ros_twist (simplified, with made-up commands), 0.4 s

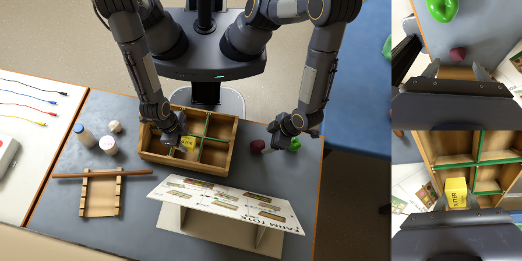R 437 -51 910, 6 33 -94, -98 18 0, 43. L 405 235 884, -8 -33 -94, 97 -23 -1, 81. Base. Camera 860 35 1892, -43 -5 -90, -5 100 -3

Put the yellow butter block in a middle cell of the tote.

right_twist: {linear: {x: 0.000, y: -0.001, z: -0.023}, angular: {x: 0.00, y: 0.00, z: 0.00}}
right_gripper: {position: 0.041}
left_twist: {linear: {x: 0.000, y: 0.000, z: 0.000}, angular: {x: 0.00, y: 0.00, z: 0.00}}
left_gripper: {position: 0.081}
cmd_vel: {linear: {x: 0.000, y: 0.000}, angular: {z: 0.000}}
